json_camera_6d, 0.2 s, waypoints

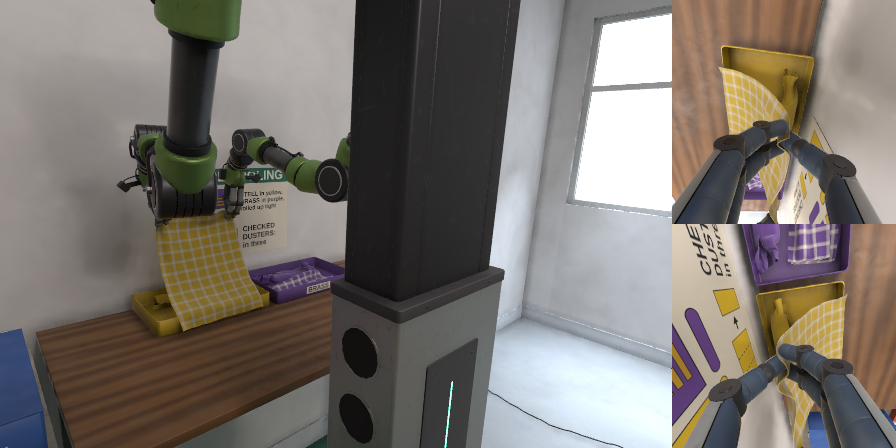R -326 -35 1223, -17 97 19, 62 26 -74, 0, tips 0 -4 145, 12 3 147, -12 4 148. L -479 -11 1088, 5 93 37, -69 -24 68, 0, tips 0 3 146, 12 -4 147, -12 -4 147. Base. Camera 1344, 4 -98 -21
{"right": {"position": [-0.326, -0.035, 1.223], "rotation": [0.766, 0.002, 0.643, 0.622, 0.256, -0.740], "gripper": 0.000, "thumb": [0.000, -0.004, 0.145], "index": [0.012, 0.003, 0.147], "middle": [-0.012, 0.004, 0.148]}, "left": {"position": [-0.479, -0.011, 1.088], "rotation": [-0.725, 0.288, -0.625, -0.687, -0.244, 0.684], "gripper": 0.000, "thumb": [0.000, 0.003, 0.146], "index": [0.012, -0.004, 0.147], "middle": [-0.012, -0.004, 0.147]}, "base": [0.000, 0.000, 0.000]}

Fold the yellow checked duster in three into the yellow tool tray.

{"right": {"position": [-0.327, -0.042, 1.224], "rotation": [0.765, 0.002, 0.644, 0.621, 0.266, -0.738], "gripper": 0.000, "thumb": [0.000, 0.021, 0.130], "index": [0.012, -0.016, 0.136], "middle": [-0.012, -0.019, 0.134]}, "left": {"position": [-0.480, -0.020, 1.088], "rotation": [-0.729, 0.286, -0.622, -0.683, -0.252, 0.685], "gripper": 0.000, "thumb": [0.000, -0.023, 0.129], "index": [0.012, 0.017, 0.136], "middle": [-0.012, 0.017, 0.136]}, "base": [0.000, 0.000, 0.000]}
